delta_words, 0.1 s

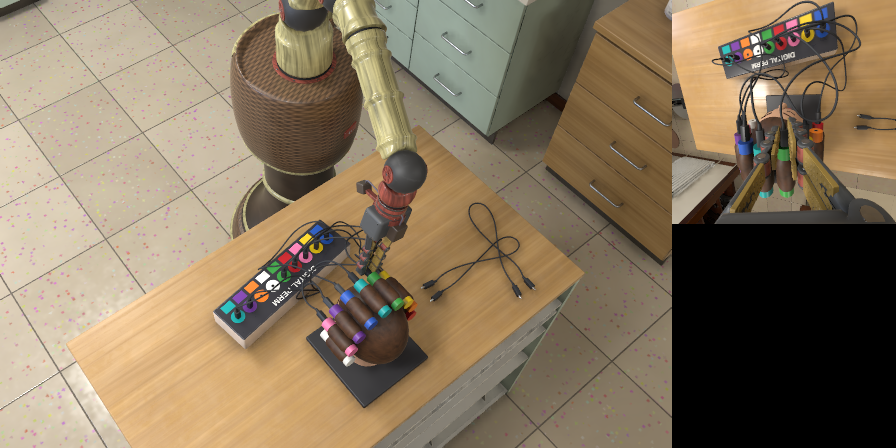R 97 1330 783, -21 96 -17, 75 27 60, 12. Base. Camera 2437, 2 83 56, 100 -2 0

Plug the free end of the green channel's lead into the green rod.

R near 1 tipaway 0 open 10 B500500500
